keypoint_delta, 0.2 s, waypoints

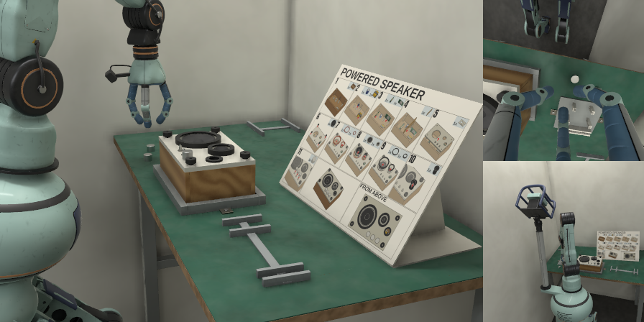R -225 367 1403, 1 100 -2, -3 2 100, 36, tips 0 -26 146, 23 13 147, -23 13 146. Base. Camera 481, 0 32 95, 100 0 0

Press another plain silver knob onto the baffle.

R485544520510501502487499508t500500500i500500500m499501500 B500500500
